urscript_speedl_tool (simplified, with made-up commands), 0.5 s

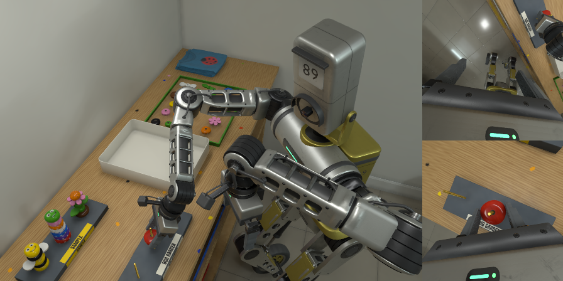R -179 969 595, -48 87 -13, -26 0 96, 54. L 63 669 448, 0 100 0, -33 0 95, 110. Base. Camera 1069, 0 69 73, 100 -1 0

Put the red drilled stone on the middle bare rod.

right: speedl(in_tool([-0.049, 0.000, 0.088, 0.00, 0.00, 0.00]), a=5)
right: rq_move(148)
left: speedl(in_tool([0.000, 0.000, 0.000, 0.00, 0.00, 0.00]), a=5)
left: rq_move(0)
set_base([0.000, 0.000, 0.000])
